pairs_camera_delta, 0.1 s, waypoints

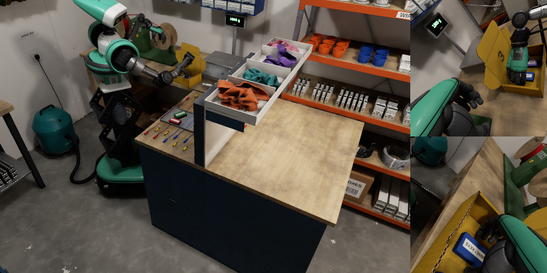R -178 -475 2321, 12 68 72, -76 -41 51, 59, tips 15 10 125, 21 83 125, 4 84 125, -12 84 122, -28 86 110. L -351 -723 2287, 6 77 64, -99 12 -5, 35, tips 15 -22 124, 21 -71 126, 4 -72 125, -12 -72 121, -27 -74 109. Base. Camera 1982, 1 -78 -63

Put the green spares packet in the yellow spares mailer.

R: position x=+0 y=-9 z=-9 rotation rx=+0.2 ry=+0.5 rz=+0.2 grip=-1 thumb thumb_x=+0 thumb_y=+0 thumb_z=+0 index index_x=+0 index_y=+0 index_z=+0 middle middle_x=+0 middle_y=+0 middle_z=+0 ring ring_x=+0 ring_y=+0 ring_z=+0 little little_x=+0 little_y=-1 little_z=+0 | L: position x=+0 y=+0 z=+0 grip=+1 thumb thumb_x=+0 thumb_y=+0 thumb_z=+0 index index_x=+1 index_y=+0 index_z=+0 middle middle_x=+0 middle_y=+1 middle_z=+0 ring ring_x=+0 ring_y=+1 ring_z=+1 little little_x=+0 little_y=+1 little_z=+0 | base forward=+0 left=+0 turn_left=+0.0
